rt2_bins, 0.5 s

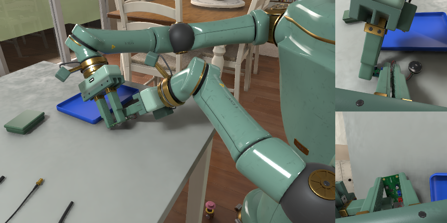R 685 -66 28, -23 64 -73, 64 -47 -61, 29. L 647 -88 35, 66 -49 -57, -71 -65 -26, 5. Camera 702 463 371, -23 -82 -52, -97 26 2

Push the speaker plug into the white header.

0 128 128 128 128 128 128 255 128 126 130 128 127 128 209
